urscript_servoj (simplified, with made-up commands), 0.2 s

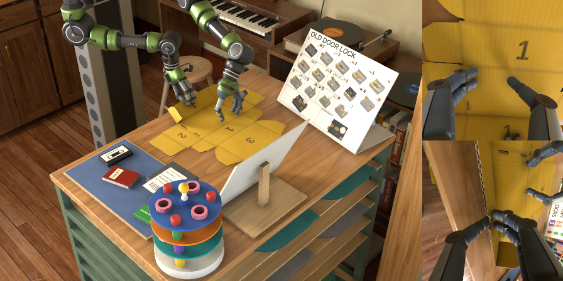R joints -37 -5 94 1 -90 37, 438 -13 38, 62 0 -79, 79 0 62, 0, tips 0 -9 145, 12 7 146, -12 7 147. L joints -11 25 54 41 -74 91, 591 48 25, 0 0 -100, 0 -100 0, 51, tips 0 34 146, 12 -33 146, -12 -33 147. Torso joints 788. Base. Camera 1784 -1126 1160, -59 54 -60, 69 72 -4
right: servoj([-0.6514, -0.0941, 1.6398, 0.0151, -1.5699, 0.6474])
right: rq_move(255)
right: set_thumb([0.000, -0.009, 0.145])
right: set_index([0.012, 0.007, 0.146])
right: set_middle([-0.012, 0.007, 0.147])
left: servoj([-0.1983, 0.4308, 0.9376, 0.7136, -1.2843, 1.5882])
left: rq_move(153)
left: set_thumb([0.000, 0.034, 0.146])
left: set_index([0.012, -0.033, 0.146])
left: set_middle([-0.012, -0.033, 0.147])
set_torso([0.788])
set_base([0.000, 0.000, 0.0000])

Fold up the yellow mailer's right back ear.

right: servoj([-0.6511, -0.0944, 1.6389, 0.0174, -1.5697, 0.6479])
right: set_thumb([0.000, 0.000, 0.141])
right: set_index([0.012, 0.001, 0.144])
right: set_middle([-0.012, -0.002, 0.144])
left: servoj([-0.1977, 0.4388, 0.8822, 0.7235, -1.2486, 1.5545])
left: rq_move(151)
left: set_index([0.012, -0.034, 0.147])
left: set_middle([-0.012, -0.034, 0.147])
set_base([0.000, 0.000, -0.0001])
